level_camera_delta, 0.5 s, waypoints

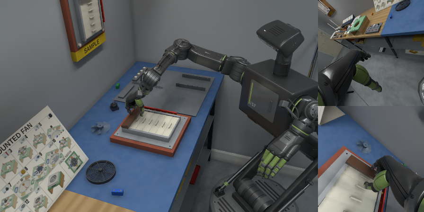R -142 852 1196, 7 100 -4, -93 8 37, 28, tips 15 17 124, 14 77 125, 6 44 74, -10 40 66, -21 39 60. L 367 743 722, 0 100 0, 89 0 46, 96, tips 15 12 123, 21 -106 124, 4 -106 125, -13 -107 122, -28 -104 102. Base. Camera 1744, -2 56 83, 100 3 0

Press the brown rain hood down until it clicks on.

R503523501500499497501t500500500i500501501m500500500r500499500l500500500 L499500500500500500500 B500501500
